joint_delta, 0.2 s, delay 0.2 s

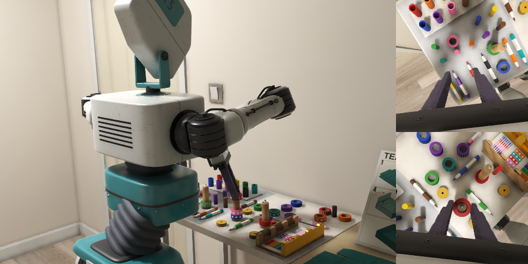R joints 99 0 -108 100 -94 88 -28, 392 -6 96, 21 -27 -94, -79 -61 0, 40. L joints 87 72 -90 127 -97 80 -147, 394 279 126, 16 -7 -99, -38 -92 0, 52. Torso joints 319. Base. Camera -676 -1018 618, 65 73 -20, 74 -67 -4

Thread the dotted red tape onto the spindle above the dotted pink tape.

R463489466485463473510498 B500500500
